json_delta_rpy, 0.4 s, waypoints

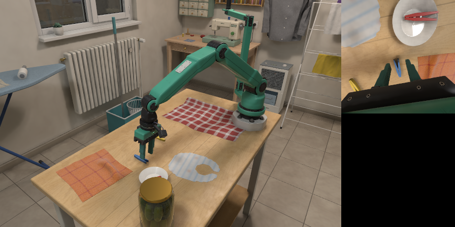R 555 247 52, 10 5 -99, 68 72 11, 40. Camera 584 1046 673, -14 -87 -48, -99 15 0

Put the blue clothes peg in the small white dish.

{"arm": {"position": {"x": -0.1, "y": -5.1, "z": -7.0}, "rotation": {"roll": -0.1, "pitch": 0.7, "yaw": -1.8}}}
